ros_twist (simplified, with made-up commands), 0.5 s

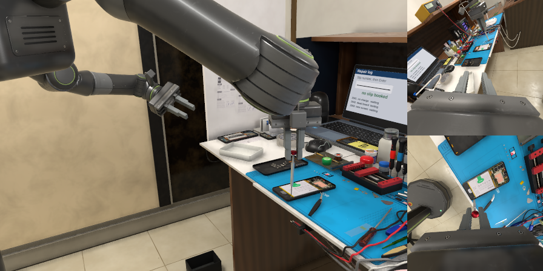R 365 -530 125, -1 0 -100, 34 -94 0, 15. L 563 -173 169, -18 -91 -37, -77 37 -53, 30. Camera -392 -607 428, 88 35 -31, 35 -93 -7

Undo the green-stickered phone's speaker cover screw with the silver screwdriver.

right_twist: {linear: {x: 0.000, y: 0.001, z: -0.004}, angular: {x: 0.00, y: 0.00, z: -0.05}}
right_gripper: {position: 0.000}
left_twist: {linear: {x: 0.000, y: 0.000, z: 0.000}, angular: {x: 0.00, y: 0.00, z: 0.00}}
left_gripper: {position: 0.030}
